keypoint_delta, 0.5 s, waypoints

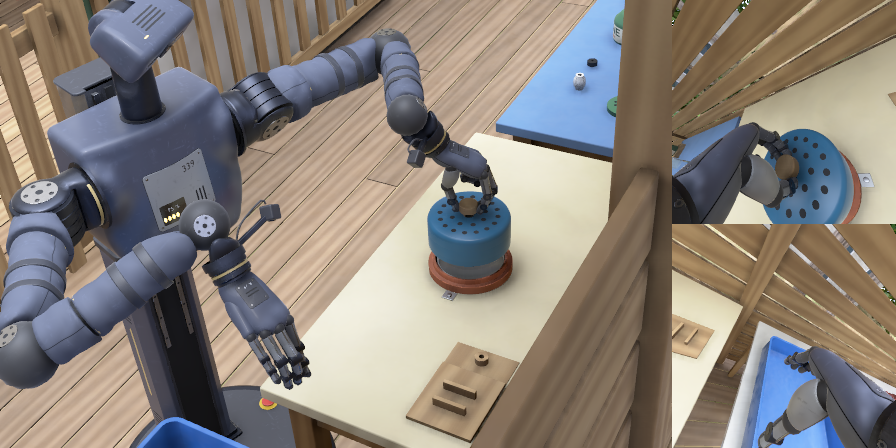R -197 1035 1048, 0 100 0, 66 0 -75, 96, tips 15 -12 123, 21 106 124, 4 106 125, -13 107 122, -28 104 102. L 130 1137 1502, 0 100 1, -99 0 10, 27, tips 15 -25 124, 24 -67 125, 6 -67 125, -10 -43 56, -22 -41 51. Base. Camera 1290, -6 61 79, 99 11 0

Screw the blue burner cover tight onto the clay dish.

R500500500 L500533500515500496486500499t503468487i497518494m499516493r500500500l501500501 B500500500
